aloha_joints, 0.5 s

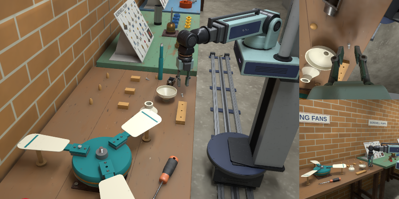R joints -40 89 20 30 0 -89 -68, 440 327 939, 0 0 -100, -95 -31 0, 30. Torso joints 683. Base. Camera 443 1525 1601, 11 -83 -54, -99 -15 2
[-0.698, 1.558, 0.020, 0.030, 0.000, -1.558, -1.191, 0.31, 0.683, 0.000, 0.000, 0.000]

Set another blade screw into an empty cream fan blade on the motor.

[-0.698, 1.530, 0.020, 0.030, 0.000, -1.529, -1.191, 0.31, 0.683, 0.000, 0.000, 0.000]
